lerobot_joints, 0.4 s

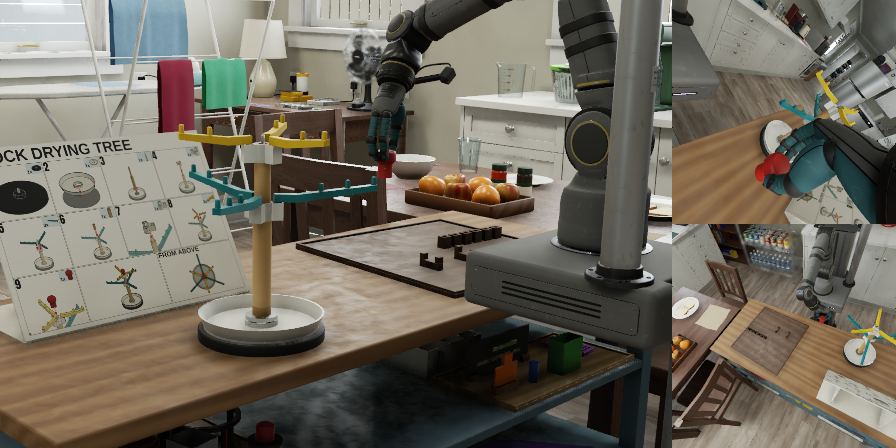R joints 1 12 4 105 36 77 -117, 396 116 253, 0 -1 -100, -30 95 -1, 27, tips 12 18 104, 18 57 105, 4 58 105. Torso joints 579. Base. Camera -714 1361 495, 68 -70 -21, -71 -70 2
{"j1.pos": 0.8, "j2.pos": 11.8, "j3.pos": 4.1, "j4.pos": 104.8, "j5.pos": 35.7, "j6.pos": 76.6, "j7.pos": -116.7, "grip.pos": 33, "thumb_x.pos": 12.5, "thumb_y.pos": 18.2, "thumb_z.pos": 104.4, "index_x.pos": 18.3, "index_y.pos": 56.9, "index_z.pos": 105.0, "middle_x.pos": 3.5, "middle_y.pos": 58.3, "middle_z.pos": 105.1, "t1.pos": 579.5, "forward.pos": 0.0, "left.pos": 0.0, "turn_left.pos": 0.0}

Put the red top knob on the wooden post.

{"j1.pos": -8.3, "j2.pos": 15.1, "j3.pos": 10.4, "j4.pos": 87.3, "j5.pos": 34.6, "j6.pos": 83.5, "j7.pos": -98.2, "grip.pos": 15, "thumb_x.pos": 13.6, "thumb_y.pos": 35.0, "thumb_z.pos": 100.5, "index_x.pos": 17.6, "index_y.pos": 47.4, "index_z.pos": 102.2, "middle_x.pos": 3.8, "middle_y.pos": 52.3, "middle_z.pos": 103.1, "t1.pos": 579.5, "forward.pos": 0.0, "left.pos": 0.0, "turn_left.pos": 0.0}
